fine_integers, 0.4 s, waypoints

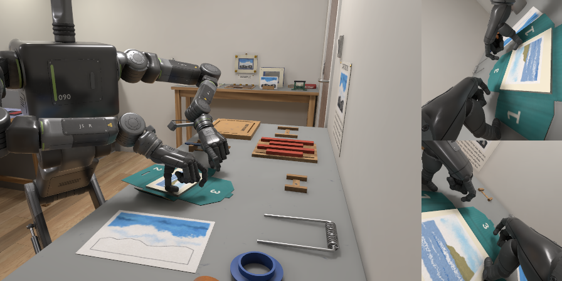R 501 136 818, 23 14 -96, 68 69 26, 35, tips 13 13 111, 15 83 114, 6 44 75, -10 40 66, -21 39 59. L 429 292 812, 32 8 -95, -87 43 -25, 38, tips 14 -10 113, 15 -83 114, 6 -44 75, -10 -41 66, -21 -39 60. Base. Camera 1109 -300 1177, -73 62 -29, 64 77 0
50062,13590,81784,11317,27332,3245,3527,1346,1311,11104,1549,8323,11398,620,4352,7470,-976,4017,6577,-2100,3936,5927,42937,29218,81233,-15205,23771,-1507,3814,1354,-1011,11283,1500,-8296,11448,619,-4354,7475,-1001,-4067,6621,-2102,-3936,5990,0,0,0

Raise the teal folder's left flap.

50092,13517,80842,11322,27343,3250,3910,1561,922,11454,1552,8328,11394,620,4356,7496,-988,4010,6617,-2154,3948,5921,43224,28456,81108,-15260,23750,-1639,3721,1538,-1125,11388,1504,-8290,11387,620,-4349,7478,-1009,-4091,6614,-2073,-3929,5998,11,20,-2
